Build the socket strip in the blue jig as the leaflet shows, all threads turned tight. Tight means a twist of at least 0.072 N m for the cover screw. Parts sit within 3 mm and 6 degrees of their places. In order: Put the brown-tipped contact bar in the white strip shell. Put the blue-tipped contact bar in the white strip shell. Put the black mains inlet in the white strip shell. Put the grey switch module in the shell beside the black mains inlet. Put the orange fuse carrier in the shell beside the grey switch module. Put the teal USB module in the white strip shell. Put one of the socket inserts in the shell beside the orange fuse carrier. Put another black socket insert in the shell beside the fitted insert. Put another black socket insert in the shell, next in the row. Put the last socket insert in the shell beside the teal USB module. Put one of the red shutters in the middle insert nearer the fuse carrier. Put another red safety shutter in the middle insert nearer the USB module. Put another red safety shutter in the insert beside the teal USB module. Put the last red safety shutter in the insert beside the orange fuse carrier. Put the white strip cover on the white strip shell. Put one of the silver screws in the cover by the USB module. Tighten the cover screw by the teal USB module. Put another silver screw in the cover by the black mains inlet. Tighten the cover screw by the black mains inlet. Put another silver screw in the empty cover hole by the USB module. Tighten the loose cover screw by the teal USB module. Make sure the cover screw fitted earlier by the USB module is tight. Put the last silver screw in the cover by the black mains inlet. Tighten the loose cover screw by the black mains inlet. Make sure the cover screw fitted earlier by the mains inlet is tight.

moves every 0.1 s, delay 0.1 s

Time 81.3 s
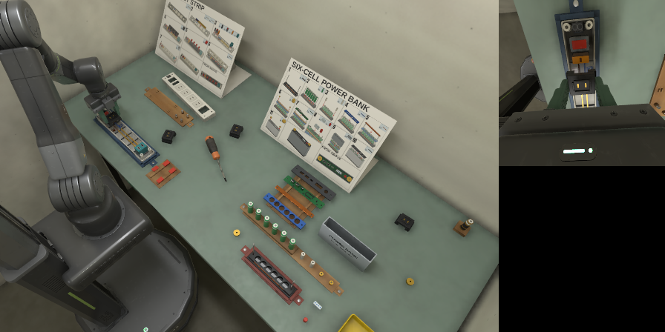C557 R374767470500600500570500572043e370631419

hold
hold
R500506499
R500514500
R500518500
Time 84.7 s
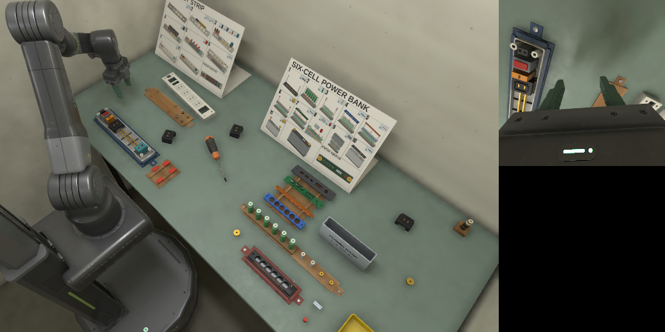C557 R380768505500600500528500596060e373643439

hold
hold
hold
hold
B500499500
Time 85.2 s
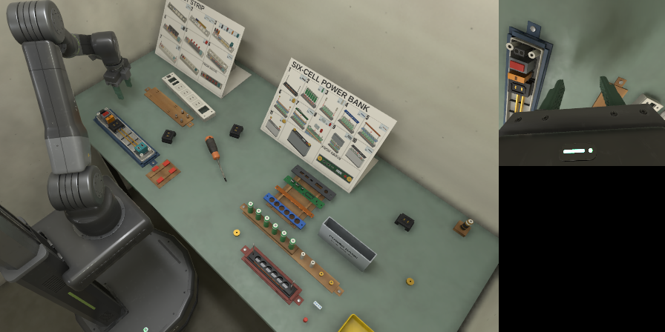C557 R380769505500600500528500596060e373644440

B500493500
B500482500
B500469500
B500457500
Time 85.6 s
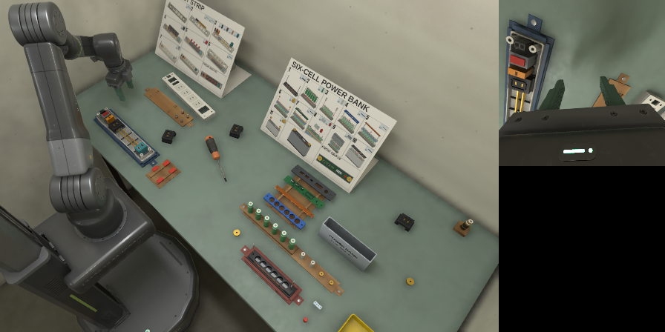C557 R382769503501600500528500596060e375644437

B500447500
B500440500
B500436500
B500435500
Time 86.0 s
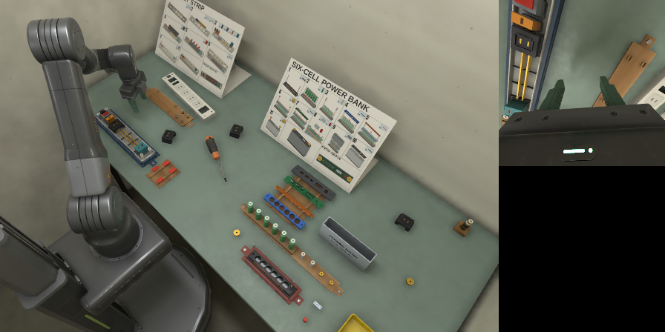C557 R400769485500600500528500596060e390644422

B500437500
B500442500
B500450500
B500460500
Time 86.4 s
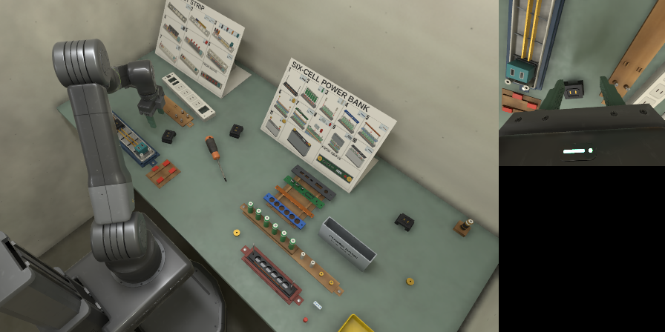C557 R419769467500600500528500596060e409644404

B500471500
B500484500
hold
hold
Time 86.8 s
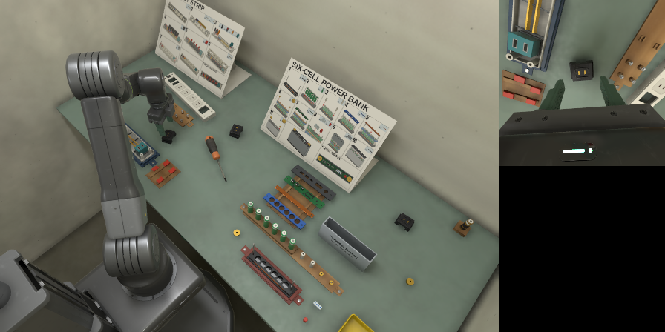C557 R426769459500600500528500596060e419644395

hold
hold
hold
R501508498
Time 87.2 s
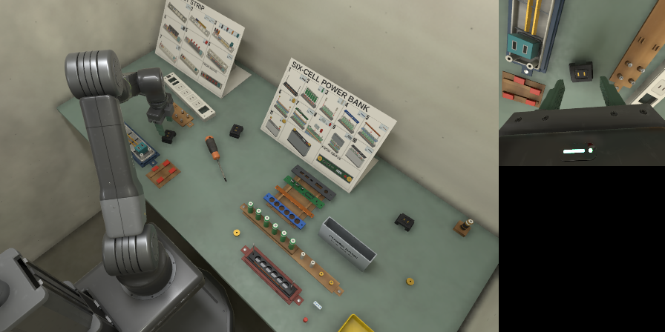C557 R426769460500600500528500596060e418644395

R501517498
R501521499
R500519499
R500514498
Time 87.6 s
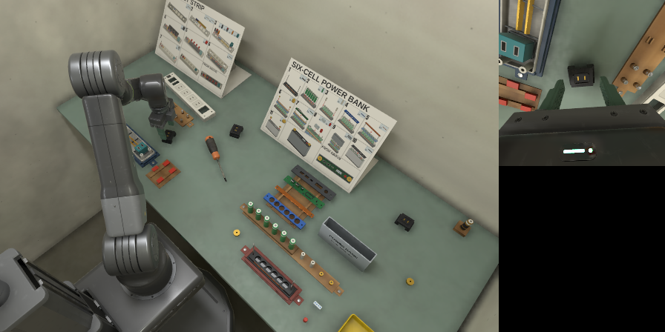C557 R426776460500600500528500596060e418647398

R500510498
R500507499
R500506499
R500503499
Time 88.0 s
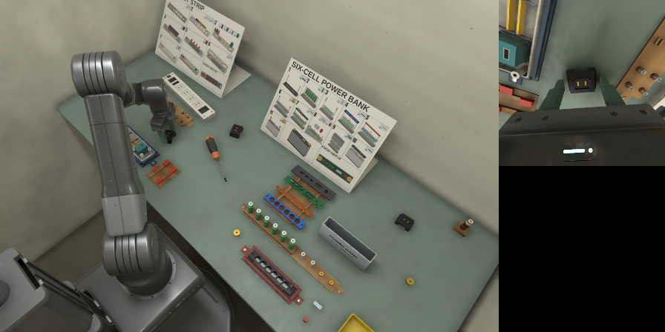C557 R426780460500600500528500596060e418650401

hold
hold
R500499499500500501472
hold
R501499499500500500500
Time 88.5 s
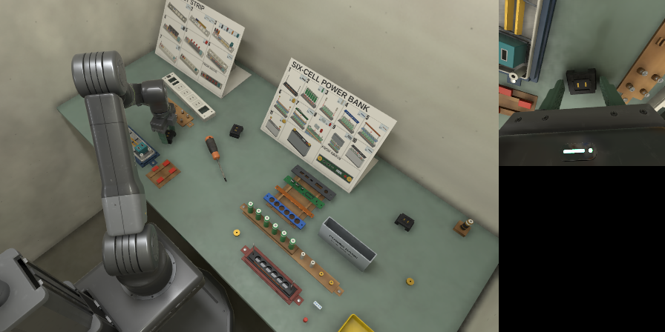C557 R426781460500600500528500596060e418650402

hold
hold
hold
hold
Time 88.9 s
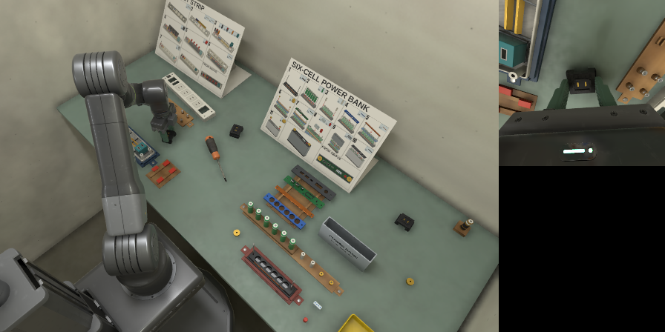C557 R426781460500600500528500596043e418650402

hold
R500496499
R499492499
R497487499500503500500
R492483499500505500500
R481480500500508500500
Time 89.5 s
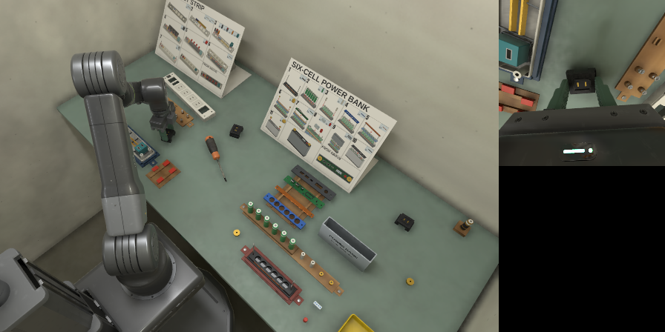C557 R426778460500600500530500595043e418649400

R470479501500511500500
R460480502500513500500
R454483502500513500500
R451487502500514500500
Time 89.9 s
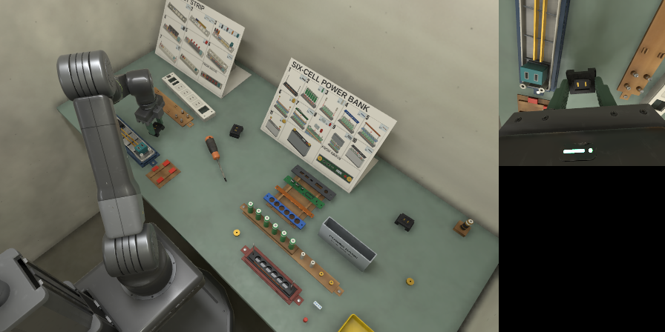C557 R416771460500600500542500591043e412645395

R451490502500514501500
R453494501500514501500
R457498502500512501500
R466502501500510500500
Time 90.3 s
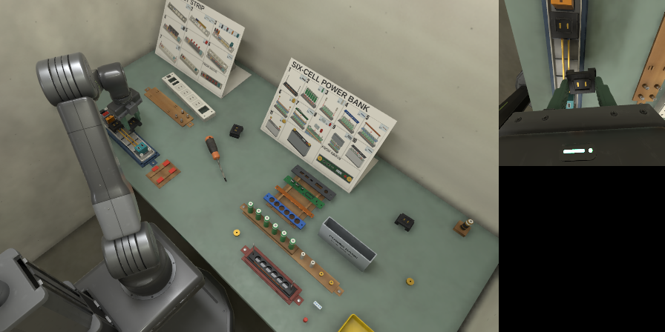C557 R393766462500600500561500579043e403646393

R477505501500507500500
R489507500
R497508499500501501500
hold
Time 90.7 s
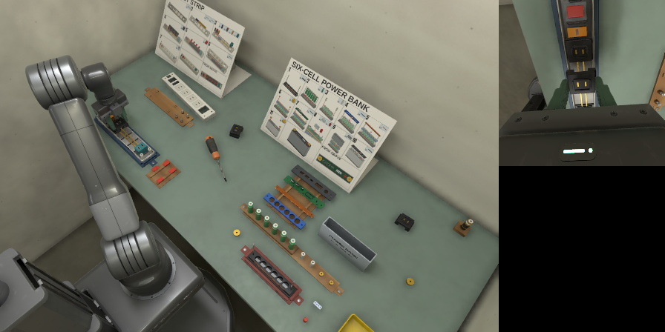C557 R383767462500600500569500572043e397649394

hold
hold
R501505500
R500510500
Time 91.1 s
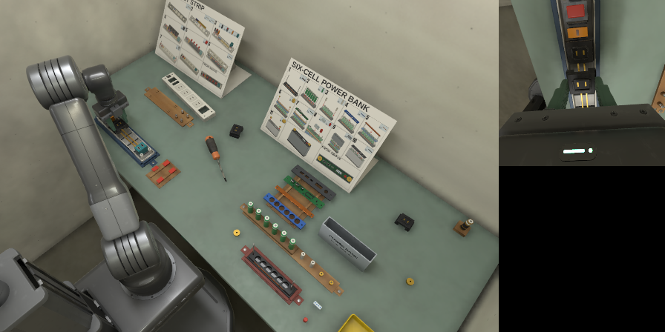C557 R382769462500600500570500572043e397649394

R500512500501500500500
R500511499
R500509499
R500507499
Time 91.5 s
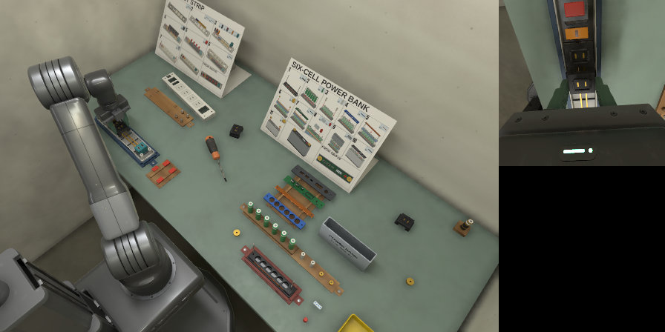C557 R382774463500600500570500572043e396651396

R500505499
R501505499
R501506499
R501506499
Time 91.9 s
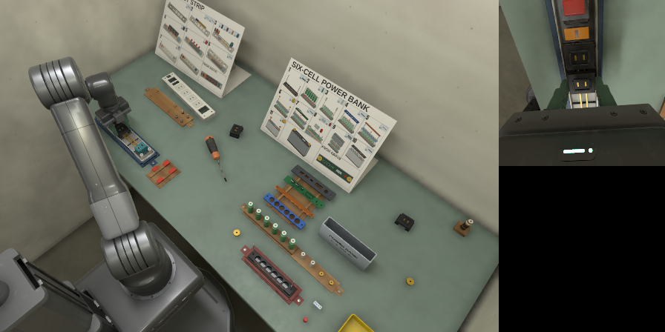C557 R382777463500600501570500572043e395653397

hold
hold
hold
R501500499500500500510
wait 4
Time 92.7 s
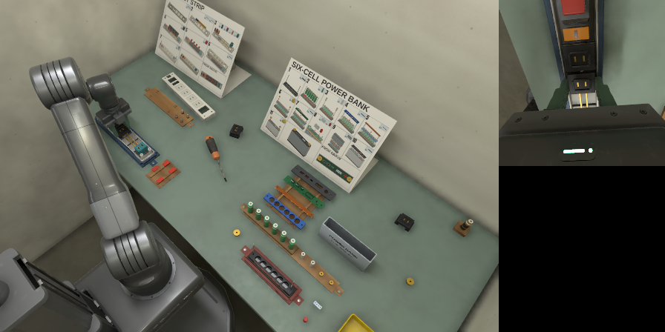C557 R382778463499600501570500572043e395654398

hold
R500493499
R500482499
R505472499500499500507
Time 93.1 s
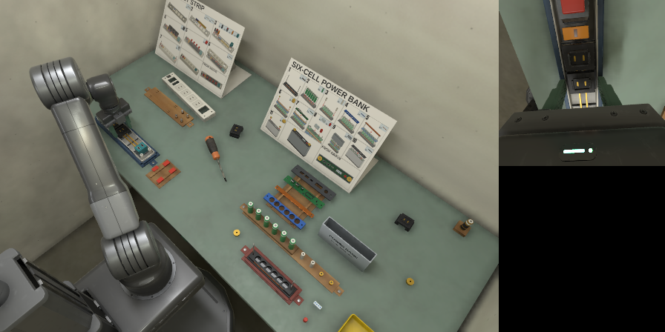C557 R382778463500600500570500572053e395653398

R514467500500498500500
R527469501500496500500
R540475501500495500500
R549482501500495500500
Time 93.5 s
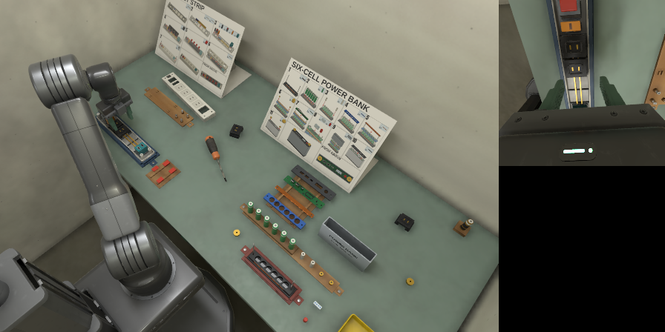C557 R388765463499600501567500574060e400646393

R553487501500495499500
R554492501500495499500
R554495501500494500500
R554497501500494500500
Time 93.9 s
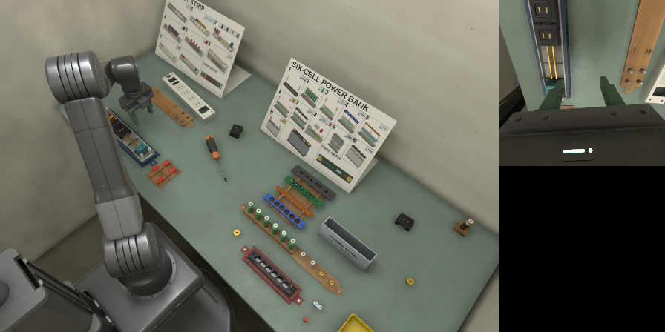C557 R407760463500600501562500578060e412642391

R554498501500495499500
R554500501500495499500
R554501501500495500500
R554503501500495500500
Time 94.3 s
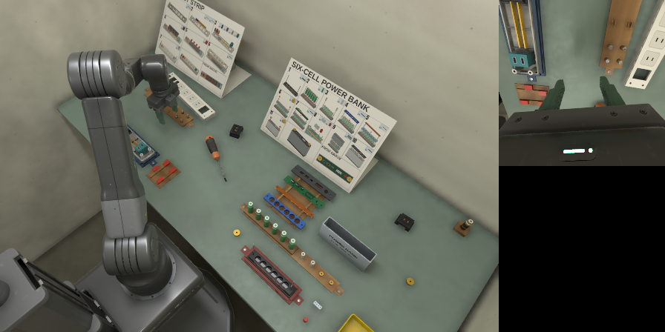C557 R433759464500600500555500584060e423642393

R554504501500495499500
R553505501500495499500
R553506501500494499500
R553507501500494500500
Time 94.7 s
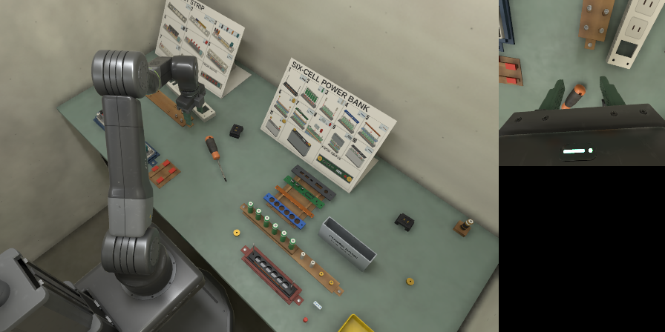C557 R456761465499600500548500588060e434645396

R553509500500495500500
R551511501500495499500
R548513501501495499500
R539514500501496499500
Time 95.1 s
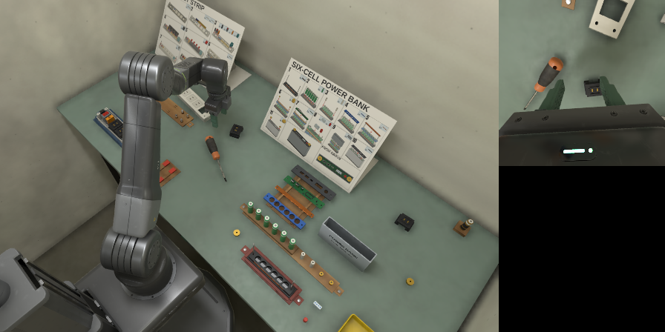C557 R476764466499600500542501591060e446650400

R528515499500497500500
R515514499500498500500
R506511500
R501507499
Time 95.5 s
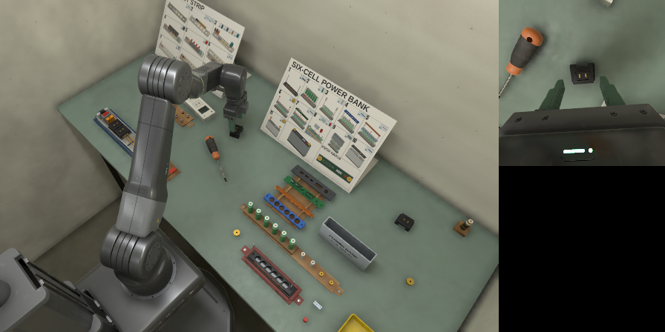C557 R491772466499600500536500593060e454656404

hold
hold
hold
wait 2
R499499499
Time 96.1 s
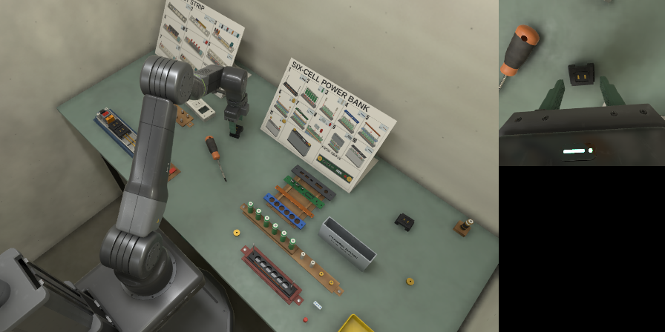C557 R491774466500600500536500593060e454657404

hold
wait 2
R499506499
R499514499
R499514499
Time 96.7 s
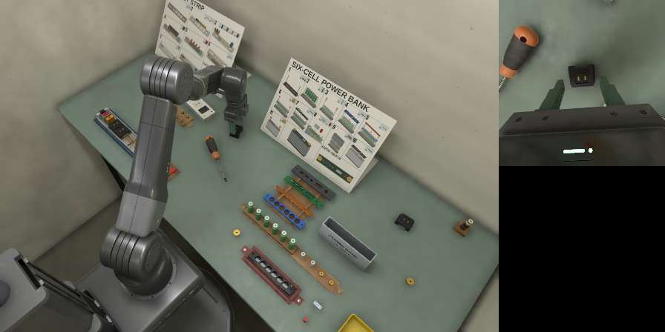C557 R491776466500600500536500593060e454657405

R499509499
R499506499
R500506498
R500504498
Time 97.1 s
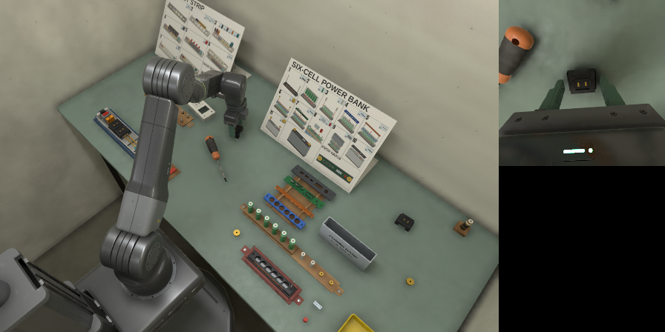C557 R490780466500600500536500593060e454660407

hold
R500499499
R500499499500500500472
hold
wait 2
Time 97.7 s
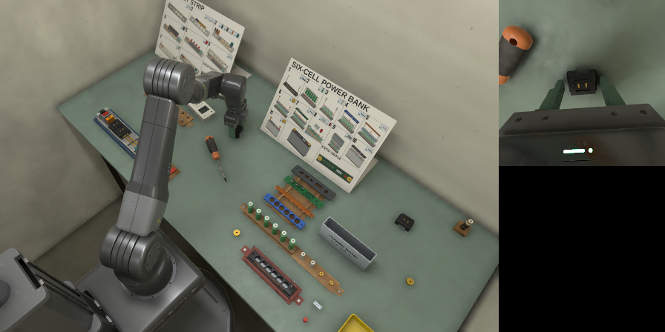C557 R490781466500600500536500593060e454660407

hold
hold
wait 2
R500496499
R500492499
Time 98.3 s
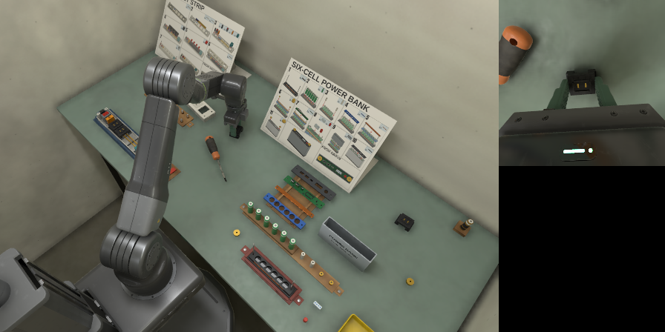C557 R490781466500600500536500593043e454660407

R497486499500501500500
R491482498500502500500
R479479497500503500500
R467478495500504500500
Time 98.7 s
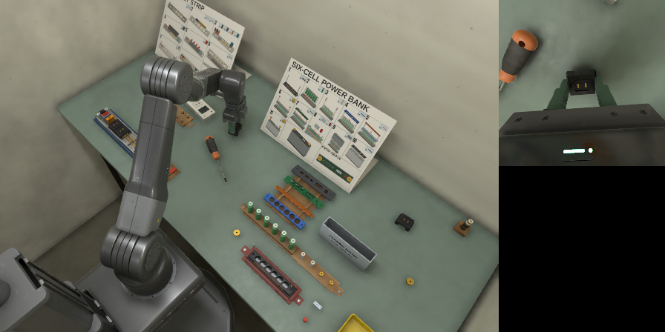C557 R489776466500600500538500593043e453657405

R457479494500505500500
R452483493500506500500
R449486493500506500500
R449488493500505500500
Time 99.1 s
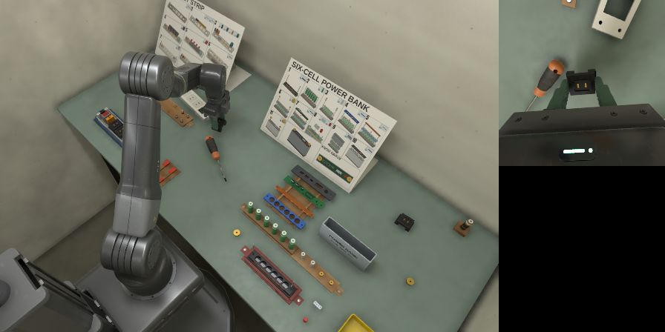C557 R472768464500600500544500590043e443649400

R448490493500505501500
R448492493500506501500
R448493493500506501500
R448494493500506500500
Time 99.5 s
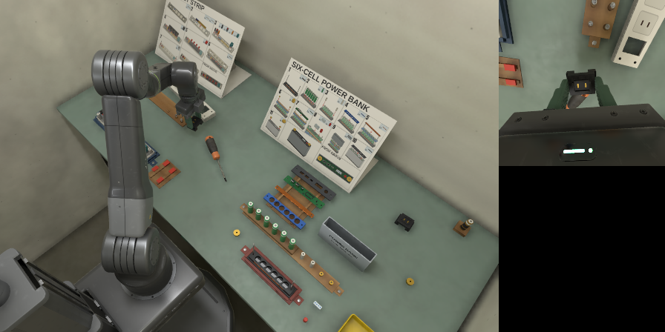C557 R453764462500600500550500586043e431644395

R448495493500506500500
R447496493500505501500
R447497493500505501500
R448499493500506501500
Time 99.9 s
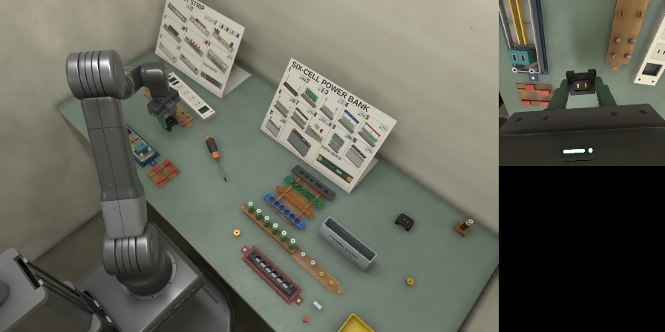C557 R427762460500600500559500581043e420641391

R448501493500506500500
R448502493500505500500
R450504494500505501500
R455506494500505501500
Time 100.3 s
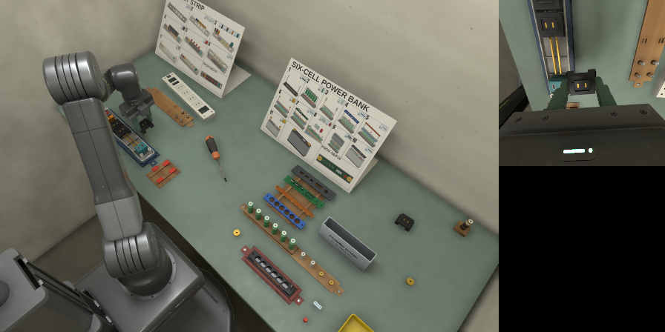C557 R405763457501600500565500576043e409641389

R467510495500504501500
R479512497
R490511498500501501500
R497509499
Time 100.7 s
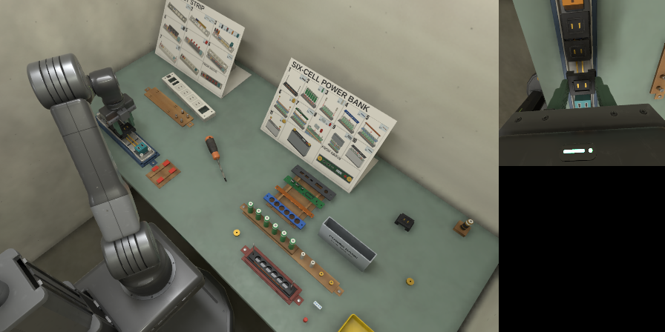C557 R390767456500600500569500572043e401644390

hold
hold
R501499499
hold
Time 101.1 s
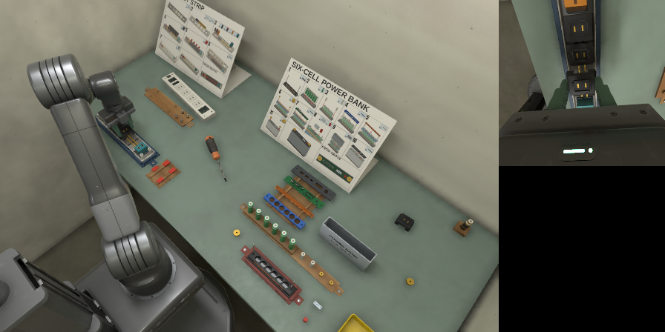C557 R389769456499600500570501572043e400645391

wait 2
R500505500
R500510500
R500512500501500500500
R500511500
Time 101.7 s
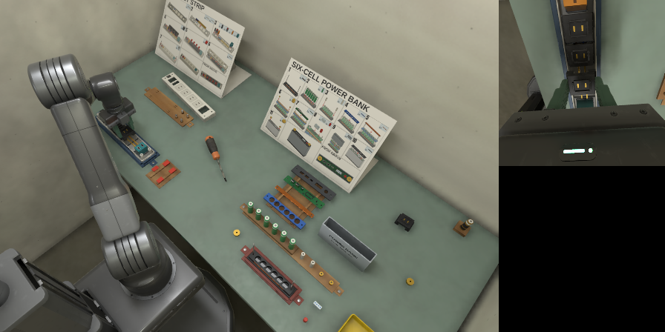C557 R389771456499600500570501572043e400646392

R501508499
R501507499
R501506499
R500506499
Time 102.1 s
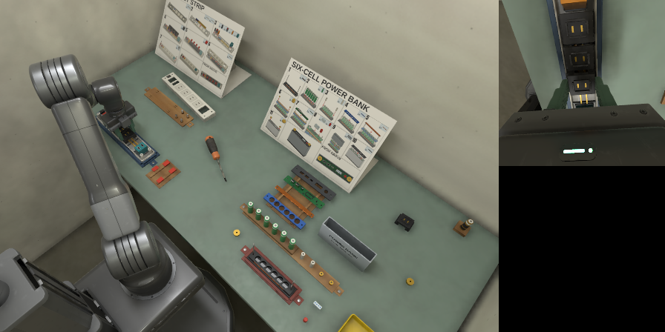C557 R389775456499600501570500572043e399648394

R500505499
R500505499
hold
hold
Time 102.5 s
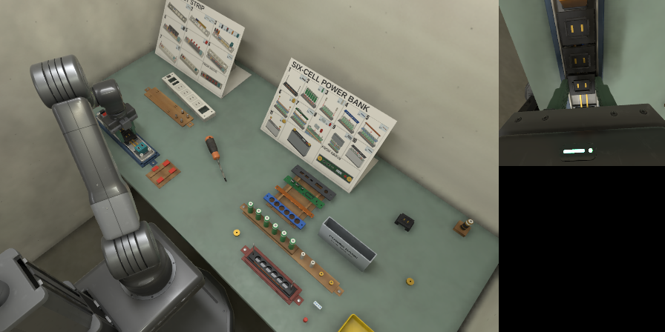C557 R389778456499600501570500572043e398649395

hold
R501499499500500500510
hold
hold
hold
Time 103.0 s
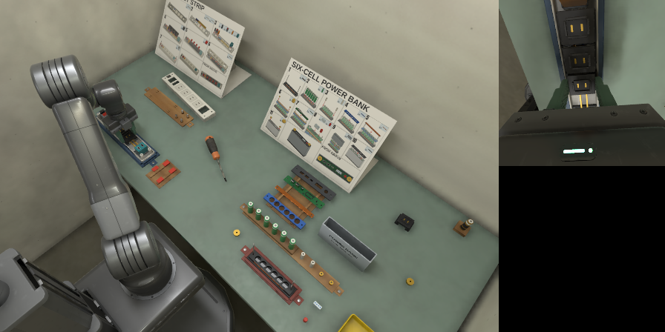C557 R389778456499600501570500572043e398650395

R500493500
R500482500
R503470498501502500507
R509462495501505500500
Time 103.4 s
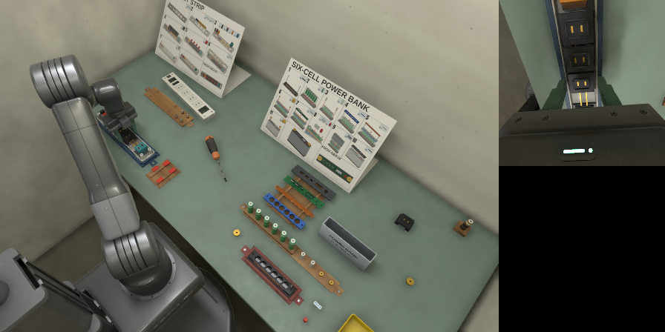C557 R389775456499600501570500572053e399648394

R520459492501507501500
R533461489501508502500
R543467485501509502500
R548473483502509501500
